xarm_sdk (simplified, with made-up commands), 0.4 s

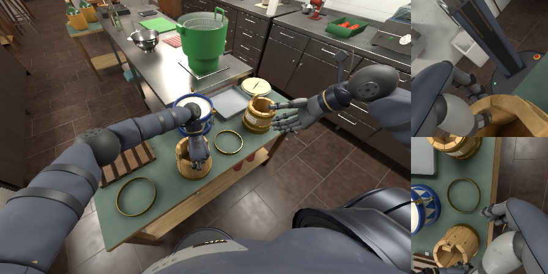R 414 -319 1175, 40 80 -45, 15 -54 -83, 96, tips 15 -12 123, 21 106 124, 4 106 125, -13 107 122, -28 104 102. L 420 -48 943, -6 3 -100, 100 0 -6, 13, tips 15 -31 124, 23 -59 126, 7 -59 125, -10 -42 56, -22 -41 51. Base. Head -14 53. Camera 122 -18 1529, 58 -14 -80, -24 -97 0
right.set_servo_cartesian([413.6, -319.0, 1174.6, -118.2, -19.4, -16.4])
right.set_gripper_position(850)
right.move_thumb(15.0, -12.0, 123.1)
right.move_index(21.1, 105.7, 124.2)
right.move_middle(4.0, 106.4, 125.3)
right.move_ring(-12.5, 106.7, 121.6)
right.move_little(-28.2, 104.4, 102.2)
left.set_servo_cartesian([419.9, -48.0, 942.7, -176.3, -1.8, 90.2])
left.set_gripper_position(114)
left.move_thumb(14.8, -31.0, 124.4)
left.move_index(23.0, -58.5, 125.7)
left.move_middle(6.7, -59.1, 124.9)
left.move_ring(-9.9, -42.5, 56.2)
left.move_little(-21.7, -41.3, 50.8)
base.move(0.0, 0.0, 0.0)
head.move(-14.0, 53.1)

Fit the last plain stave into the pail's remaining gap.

right.set_servo_cartesian([407.0, -298.2, 1159.3, -116.5, -18.6, -17.0])
right.move_index(21.1, 105.6, 124.3)
right.move_middle(3.9, 106.3, 125.3)
right.move_ring(-12.6, 106.7, 121.6)
right.move_little(-28.2, 104.3, 102.2)
left.set_servo_cartesian([420.0, -48.2, 951.7, -176.4, -1.8, 90.2])
left.set_gripper_position(207)
left.move_thumb(14.7, -24.8, 124.5)
left.move_index(21.9, -65.9, 125.8)
left.move_middle(7.3, -65.8, 125.0)
left.move_ring(-10.4, -41.9, 56.7)
left.move_little(-21.3, -41.3, 50.8)
